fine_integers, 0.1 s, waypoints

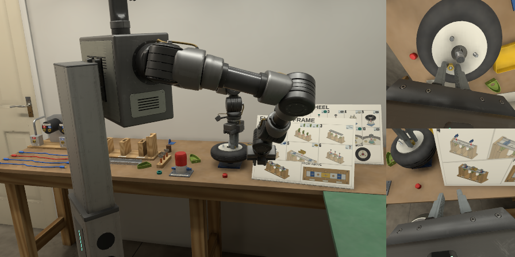R 552 -132 916, 45 54 -71, 76 -64 0, 30. L 623 119 910, 0 0 -100, 97 25 0, 20. Base. Camera -381 -1099 1444, 51 81 -27, 84 -55 -5
55244,-13209,91553,-23938,-11130,-9885,3044,62312,11894,91000,-19228,-24832,29,2016,0,0,0

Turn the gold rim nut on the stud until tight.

55238,-13175,91558,-23983,-11042,-9904,3044,62316,11938,90977,-10632,-29547,38,2016,-1,2,-7
